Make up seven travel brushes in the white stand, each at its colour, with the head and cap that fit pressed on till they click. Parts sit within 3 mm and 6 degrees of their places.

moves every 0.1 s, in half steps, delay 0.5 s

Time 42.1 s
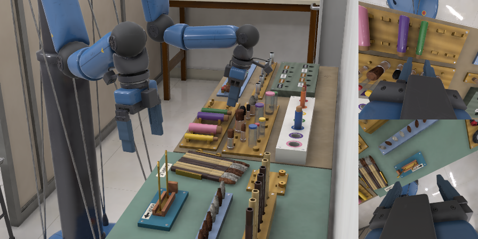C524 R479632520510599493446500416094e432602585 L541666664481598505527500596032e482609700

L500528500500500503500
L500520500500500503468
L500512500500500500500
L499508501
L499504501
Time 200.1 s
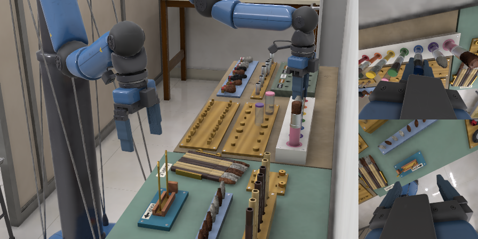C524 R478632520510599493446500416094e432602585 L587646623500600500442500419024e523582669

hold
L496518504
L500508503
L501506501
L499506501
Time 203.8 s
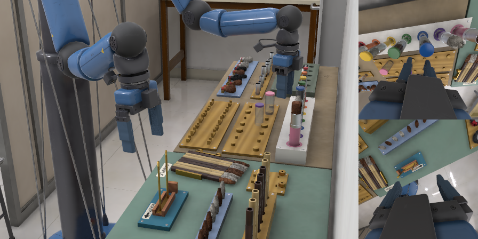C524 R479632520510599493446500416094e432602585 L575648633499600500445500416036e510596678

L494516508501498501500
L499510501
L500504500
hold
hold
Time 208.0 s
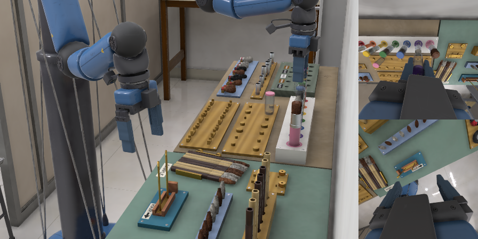C524 R479632520510599493446500416094e432602585 L583627608500600500457500410027e523577660

L500516500
L500522500
L499536501
L499548501
L500554500
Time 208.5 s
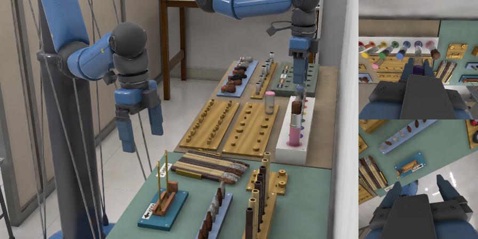C524 R479632520510599493446500416094e432602585 L583629608500600500457500410027e523577661

L500554500
L499544501
L499534501
L497528503
L495538507
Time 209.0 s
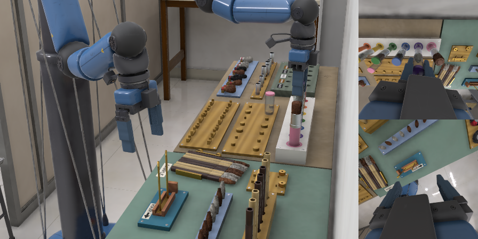C524 R479632520510599493446500416094e432602585 L583639609500600500457500410027e523577661

L495546507
L495550507
L494550508503500503500
hold
hold
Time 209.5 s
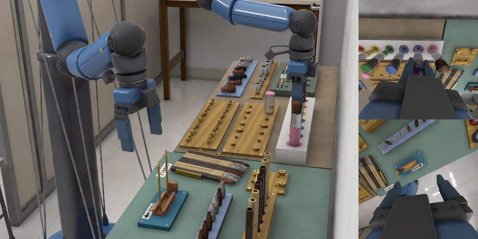C524 R478632520510599493446500416094e432602585 L583645608501600499457500410027e524575660

hold
L497524505
L500512503
L500510503
hold
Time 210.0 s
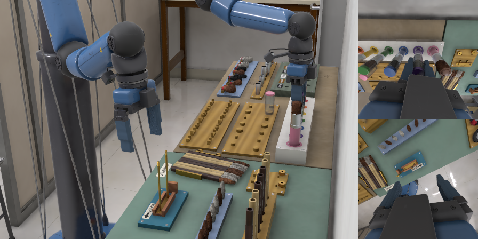C524 R479632520510599493446500416094e432602585 L583647608502600499457500410028e523576660

hold
hold
L497500503
L499490501
L499486501
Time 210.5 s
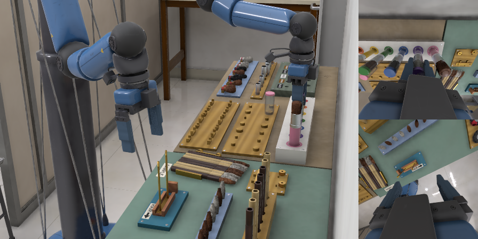C524 R479632520510599493446500416094e432602585 L584647608501600499457500410027e523576660

L499486501
hold
hold
hold
hold
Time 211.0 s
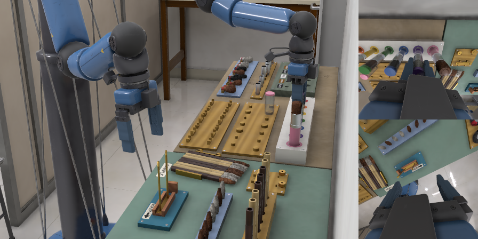C524 R479632520510599493445500416094e432602585 L584646608501600500457500410027e523577661

L499508501
L499514501501500501510
L499510501501500501509
L499504501
hold
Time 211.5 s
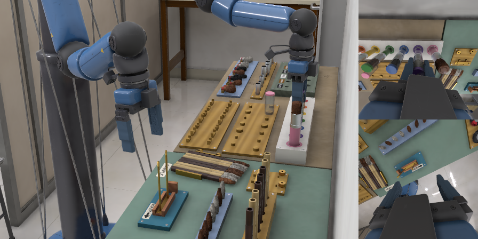C524 R479632520510599493445500416094e432602585 L584645608501600499457500410027e523577661

hold
hold
hold
hold
hold
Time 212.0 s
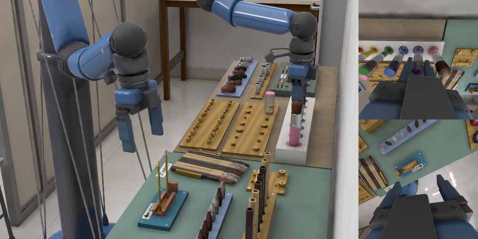C524 R479632520510599493446500416094e432602585 L583647608500600500457500410036e523576660

L485496508
L471492518500500500505
L458490540499500499500
L453488558499498496500
L463492582499494496500
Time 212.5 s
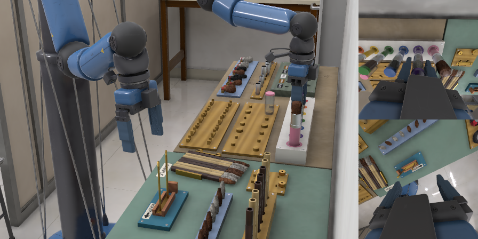C524 R479632520510599493446500416094e432602585 L584647608500600500457500410036e524576660

L479496599497492494500
L491500607496492493500
L500504608498492491500
L504504606498492491500
L504506606498490491500
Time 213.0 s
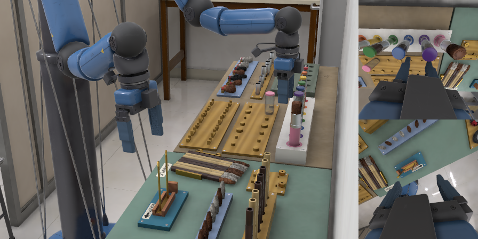C524 R479632520510599493446500416094e432602585 L574645618502600499458500409041e514589669

L503510605498490491500
L503516602498492491500
L501526585499494493500
L502538562500494494500
L502542538500494494500
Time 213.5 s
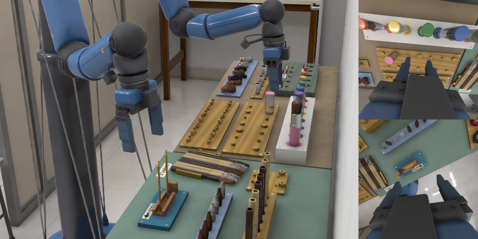C524 R479632520510599493446500416094e432602585 L573645647510599496465500406041e501603687

L500536521
L500526508
L500516503
hold
L500502500
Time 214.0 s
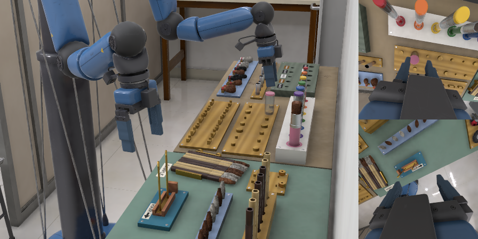C524 R479632520510599493445500416094e432602585 L574652670517598495472500404041e490608699

hold
hold
hold
hold
L500512500
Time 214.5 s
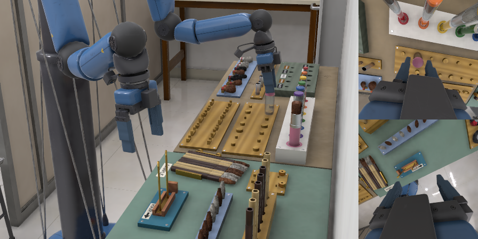C524 R479632520510599493446500416094e432602585 L574657672518598495473500404041e488608700

L500528500499498499500
L500536500
L500536500
L500530500
L499524499500500500460
L499514501
L499508501
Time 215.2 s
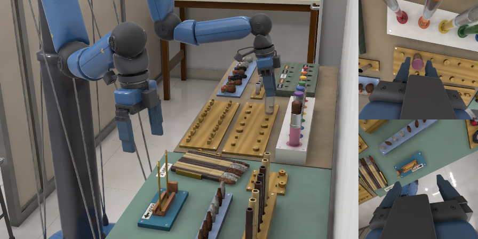C524 R479632520510599493446500416094e432602585 L574662671519598495473500404041e488608700

L500504500
hold
hold
hold
hold
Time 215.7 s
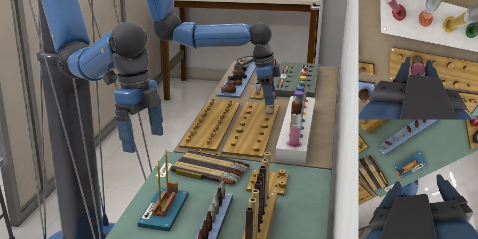C524 R479632520510599493446500416094e432602585 L574668671519598495473500404040e487608701

hold
L500484497
L500462492
L501438475
L504420456
L504410445
L503408441
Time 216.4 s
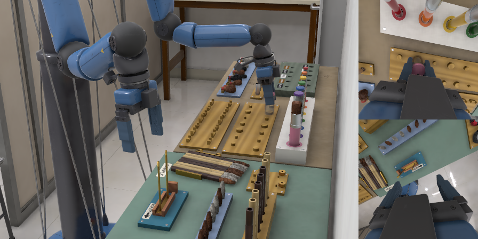C524 R479632520510599493446500416094e432602585 L574668671519598495473500404031e488608701

L506410438
L506414435
L507422424
L506432414
L508448404
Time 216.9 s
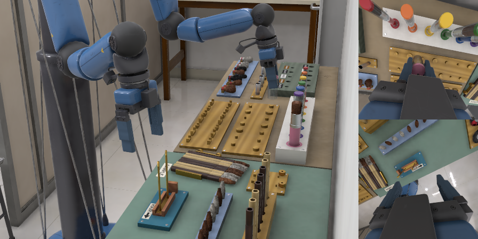C524 R479632520510599493445500416094e432602585 L575648661519598495473500404031e491607697

L510464397
L510478394
L509488393
L509492393
L510494394
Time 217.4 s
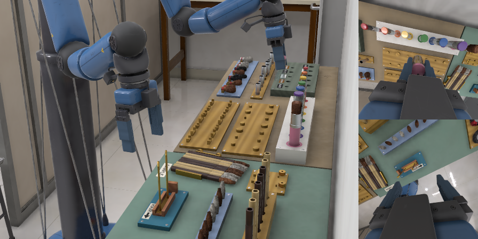C524 R479632520510599493446500416094e432602585 L577627640519598495474500404031e503601685

L508496407
L506500422
L504508445
L503512465
L502512485
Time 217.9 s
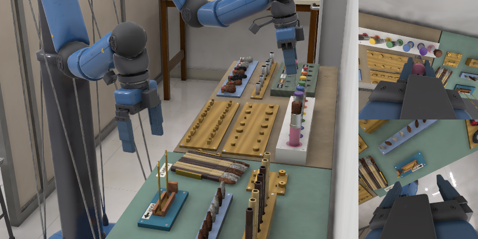C524 R479632520510599493445500416094e432602585 L579622611518598496474501404031e512590668

L501512499
hold
hold
L500500500
hold
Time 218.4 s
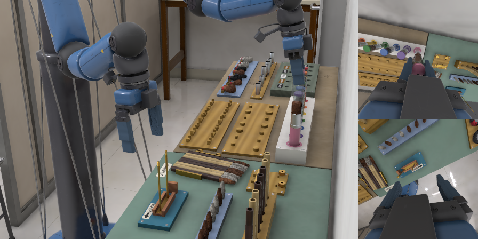C524 R479632520510599493446500416094e432602585 L580624594519598495473500404031e516579656

hold
L500502500
L499508501499502499500
L499516501
L500524500
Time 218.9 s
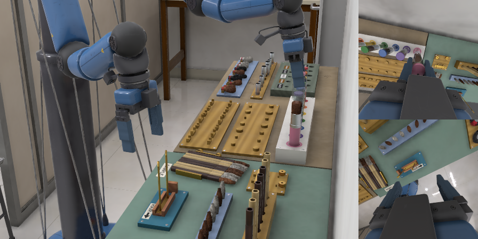C524 R479632520510599493446500416094e432602585 L581626594519598495473500404031e516578656

L500538500
L500552500
L500560500
L500558500
L499548501
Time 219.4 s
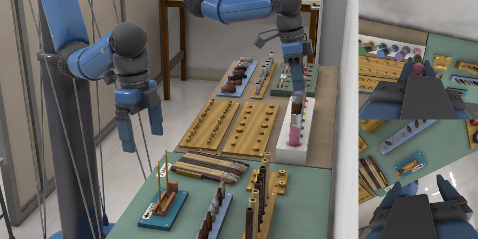C524 R479632520510599493446500416094e432602585 L581628594519598494473500404031e516579656

L497534503
L497528503
L494538505
L495546507
L497550505
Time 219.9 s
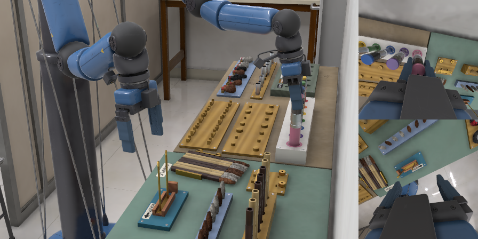C524 R479632520510599493445500416094e432602585 L581643594519598495473500404031e516579656

L497552505
hold
hold
hold
L495536507
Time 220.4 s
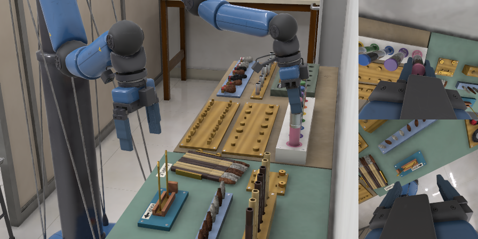C524 R478631520510599493446500416094e432602585 L580644594521598494473500404031e516579656

L498518504
L499502501
L499488501
L499482501
L499482501
